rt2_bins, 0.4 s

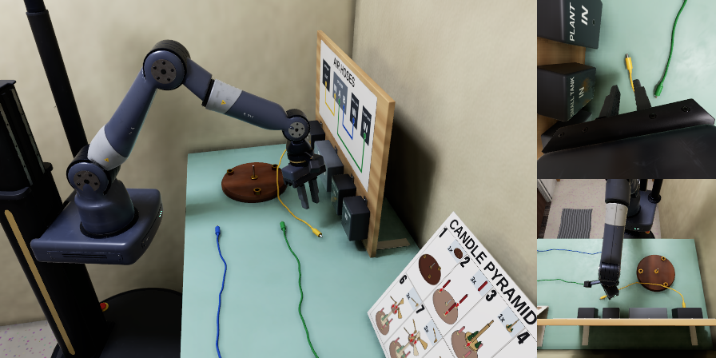R 635 30 92, 18 -10 -98, -73 -68 -7, 26. Base. Camera 635 -925 776, -10 84 -54, 100 9 -4

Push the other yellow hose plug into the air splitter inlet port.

0 131 112 111 126 126 115 194 128 128 128
